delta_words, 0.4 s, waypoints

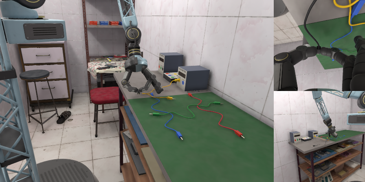R 17 337 839, 12 86 -50, 99 -11 6, 5, tips 0 -17 157, 30 98 175, 0 11 160, -30 101 173. Camera 1242, 1 37 93, 100 -2 0

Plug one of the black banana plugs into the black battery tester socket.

R right 22 up 26 away 31 tipaway 6 cw 7 close 5t500506497i500496502m500490495r500495502
